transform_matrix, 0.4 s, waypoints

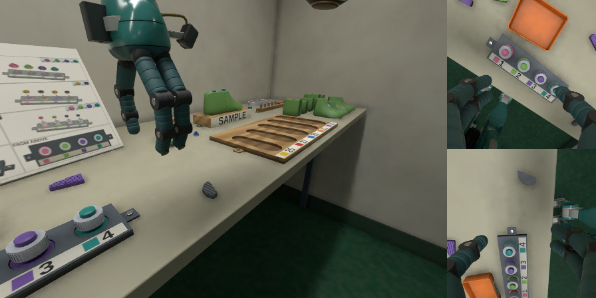R 393 -205 982, -1 -1 -100, -100 7 1, 83, tips 0 -54 146, 12 46 146, -12 46 146. L 442 4 1021, 0 0 -100, 50 -87 0, 83, tips 0 54 146, 12 -46 146, -12 -46 146. Base. Head -52 22. Camera 165 -73 1056, 58 -73 -37, -78 -62 0
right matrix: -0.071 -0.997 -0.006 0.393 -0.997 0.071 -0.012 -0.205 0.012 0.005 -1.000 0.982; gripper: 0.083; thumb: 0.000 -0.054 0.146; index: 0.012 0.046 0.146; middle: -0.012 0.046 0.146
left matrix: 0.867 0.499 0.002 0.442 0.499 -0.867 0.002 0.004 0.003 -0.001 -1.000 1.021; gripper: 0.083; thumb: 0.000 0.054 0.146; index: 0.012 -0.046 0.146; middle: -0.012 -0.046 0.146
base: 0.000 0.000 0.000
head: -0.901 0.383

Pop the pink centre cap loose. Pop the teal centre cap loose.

right matrix: -0.070 -0.998 -0.004 0.408 -0.997 0.071 -0.011 -0.175 0.011 0.003 -1.000 0.964; gripper: 0.067; thumb: 0.000 -0.043 0.142; index: 0.012 0.040 0.142; middle: -0.012 0.040 0.142
left matrix: 0.691 0.723 -0.002 0.444 0.723 -0.691 -0.002 0.022 -0.003 0.000 -1.000 0.988; gripper: 0.066; thumb: 0.000 0.043 0.142; index: 0.012 -0.040 0.142; middle: -0.012 -0.040 0.142
